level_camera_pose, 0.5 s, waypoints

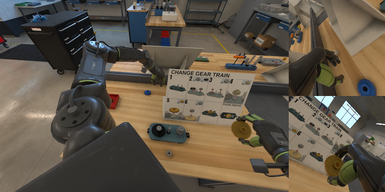R 392 408 184, 10 86 49, 18 -50 85, 64, tips 15 7 124, 24 86 125, 6 85 125, -10 43 56, -22 42 51. L 96 514 574, 0 100 0, -99 0 16, 35, tips 15 -22 124, 24 -72 125, 7 -71 125, -10 -40 66, -21 -39 60. Base. Head 52 48. Camera 582, 0 74 67, 100 0 0
R598602296510586549518450585064t500500500i500500500m500500500r500500500l500500500 L524628393500600500401500516035t500500500i500500500m500500500r500500500l500500500 B500500500 E500500

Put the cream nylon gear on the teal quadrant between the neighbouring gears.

R598602296510586549518450585049t501526497i499488499m500489498 L549632392501600500403501524035
